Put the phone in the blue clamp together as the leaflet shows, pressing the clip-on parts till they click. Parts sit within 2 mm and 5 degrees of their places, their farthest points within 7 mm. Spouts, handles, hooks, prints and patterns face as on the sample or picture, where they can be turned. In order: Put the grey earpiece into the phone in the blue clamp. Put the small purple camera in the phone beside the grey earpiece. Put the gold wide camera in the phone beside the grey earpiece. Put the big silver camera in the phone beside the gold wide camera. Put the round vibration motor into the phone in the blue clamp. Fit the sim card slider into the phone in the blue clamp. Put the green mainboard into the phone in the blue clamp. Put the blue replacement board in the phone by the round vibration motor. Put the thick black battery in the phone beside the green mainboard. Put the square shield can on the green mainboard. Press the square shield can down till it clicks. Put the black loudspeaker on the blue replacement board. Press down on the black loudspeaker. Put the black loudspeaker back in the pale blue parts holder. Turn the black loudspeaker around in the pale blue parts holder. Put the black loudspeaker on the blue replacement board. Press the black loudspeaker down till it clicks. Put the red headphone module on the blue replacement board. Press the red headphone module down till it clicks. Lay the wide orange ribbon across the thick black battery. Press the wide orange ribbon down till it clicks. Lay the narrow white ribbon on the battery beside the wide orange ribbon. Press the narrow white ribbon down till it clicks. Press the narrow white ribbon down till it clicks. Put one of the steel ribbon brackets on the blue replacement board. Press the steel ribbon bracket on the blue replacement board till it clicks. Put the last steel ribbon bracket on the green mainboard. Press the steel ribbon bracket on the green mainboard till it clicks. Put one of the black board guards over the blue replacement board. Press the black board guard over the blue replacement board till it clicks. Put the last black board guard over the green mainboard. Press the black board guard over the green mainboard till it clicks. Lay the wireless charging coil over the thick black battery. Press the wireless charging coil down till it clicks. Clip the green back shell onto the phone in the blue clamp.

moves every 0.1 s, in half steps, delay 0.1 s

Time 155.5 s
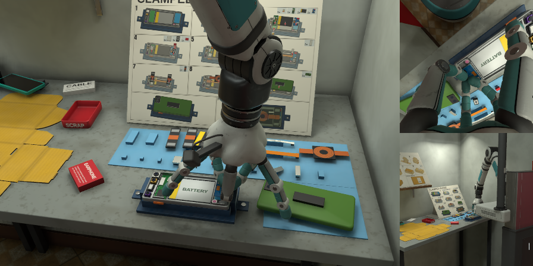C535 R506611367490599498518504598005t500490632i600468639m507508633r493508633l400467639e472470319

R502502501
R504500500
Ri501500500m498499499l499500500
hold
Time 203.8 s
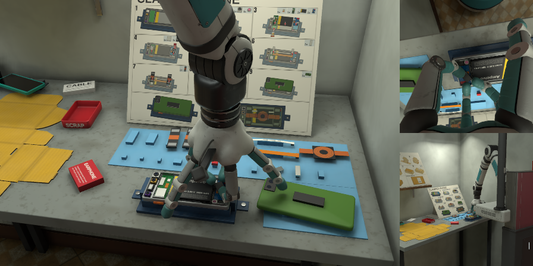C535 R503611369499600504472496596021t500482632i602467637m511515633r489515632l398467638e467467318

hold
R504488505500504500500
R511480513500508500500
R524484527500518500500
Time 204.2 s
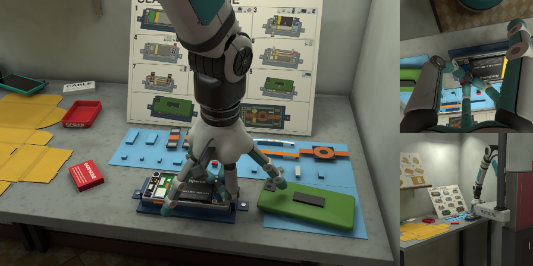C535 R504610370499600503473496596021t500482632i602467637m511515633r489515632l398467638e466467318

R536494539500528500500
R543498550500534500500
R545500551500536500500
R543500550500534500500
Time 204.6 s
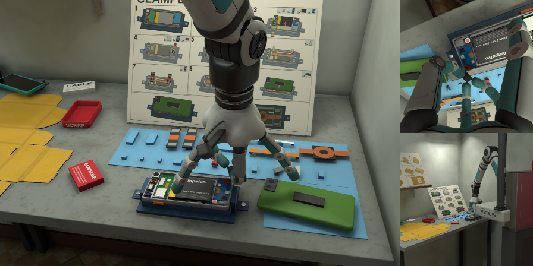C535 R512608380500600503495497600021t500482632i602467637m511515633r489515632l398467638e470472323

R540502548501532498500
R534514538501526498500
R523528526502520501500
R513532514
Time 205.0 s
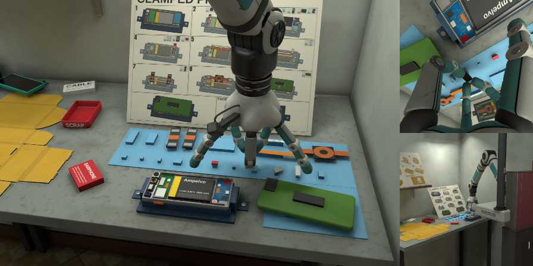C535 R520610389501600503516497599021t500482632i602467637m511515633r489515632l398467638e475480328

R504528505501504498500
R499516497
hold
hold
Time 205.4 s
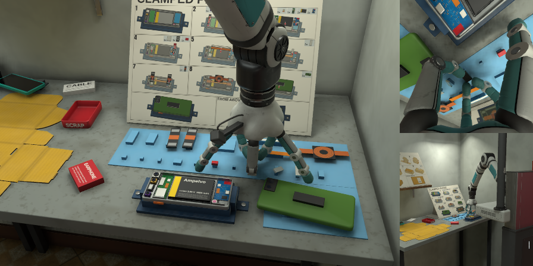C535 R521616390501600503520497598021t500482632i602467637m511515633r489515632l398467638e476482330

hold
hold
R501502498500498500500
R502506501500496500500
R502508501i499500501r500498499
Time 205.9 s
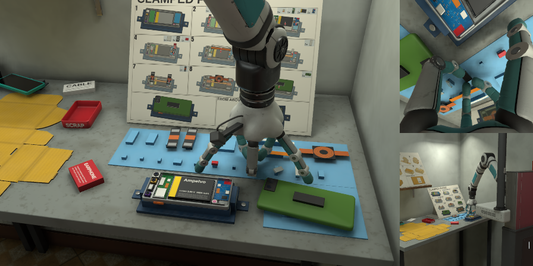C535 R521616390501600503519497598021t500482632i602467637m511515633r489515632l398467638e476483330

R501504498
R501500498
hold
hold
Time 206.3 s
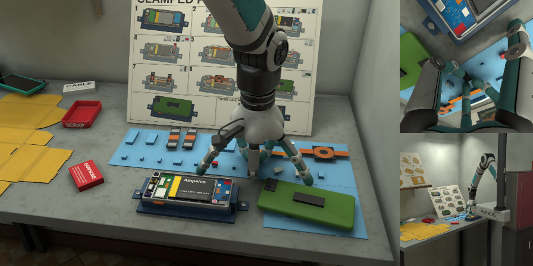C535 R521617391501600503518497598021t500482632i602467638m511515633r489515632l398467638e476483330

hold
Rm500499500r500499500
Rt500501500m500500501r501500500
Rt500499500m500501500r500501500
Rm500501500r499501500
